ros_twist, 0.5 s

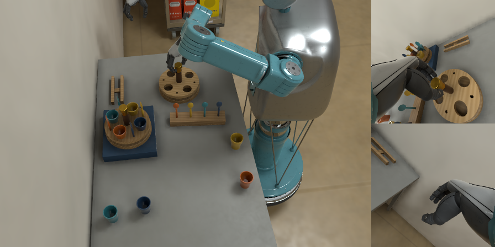R 673 -255 138, -1 0 -100, 95 32 -1, 44, tips 15 17 125, 21 76 126, 5 76 125. L 448 34 139, 0 0 -100, -67 -74 0, 37, tips 15 -21 124, 21 -73 125, 4 -73 125. Base. Camera 274 1056 1170, 9 -58 -81, -99 -12 -2

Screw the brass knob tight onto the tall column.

right_twist: {linear: {x: 0.000, y: 0.000, z: 0.000}, angular: {x: 0.00, y: 0.00, z: 0.00}}
right_gripper: {position: 0.045}
right_thumb: {thumb_x: 0.000, thumb_y: 0.000, thumb_z: 0.000}
right_index: {index_x: 0.000, index_y: 0.000, index_z: 0.000}
right_middle: {middle_x: 0.000, middle_y: 0.000, middle_z: 0.000}
left_twist: {linear: {x: 0.000, y: 0.000, z: 0.000}, angular: {x: 0.00, y: 0.00, z: 0.00}}
left_gripper: {position: 0.010}
left_thumb: {thumb_x: 0.002, thumb_y: -0.032, thumb_z: -0.006}
left_index: {index_x: -0.002, index_y: 0.027, index_z: -0.004}
left_middle: {middle_x: 0.001, middle_y: 0.018, middle_z: -0.003}
cmd_vel: {linear: {x: 0.000, y: 0.000}, angular: {z: 0.000}}
